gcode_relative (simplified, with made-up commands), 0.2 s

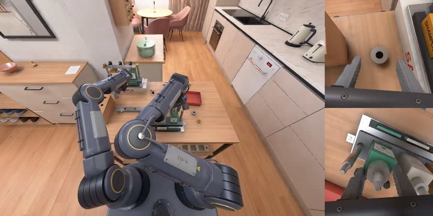R 430 -73 147, 0 0 -100, -47 88 0, 45. L 677 366 63, 13 56 -82, 97 -23 0, 58. Base. Head 0 53. Camera 48 2 683, 60 0 -80, 0 -100 0

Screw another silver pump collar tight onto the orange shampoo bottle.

T1 G91 G1 X0.1 Y-0.1 Z11.8
T2 G91 G1 X2.6 Y7.5 Z-12.2
